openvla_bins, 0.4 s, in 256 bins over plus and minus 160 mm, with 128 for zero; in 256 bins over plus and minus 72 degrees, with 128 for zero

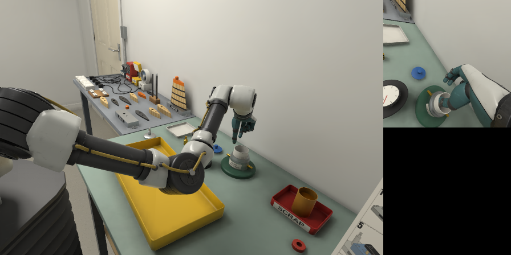R 175 37 871, -8 88 47, 43 -40 81, 39, tips 15 19 125, 24 73 126, 6 72 125, -10 40 66, -21 39 59. Base. Camera 552, 8 -88 -47

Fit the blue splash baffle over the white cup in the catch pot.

91 118 183 128 128 128 73 128 131 127 128 125 128 128 125 128 128 128 128 128 128 128 128 128 128
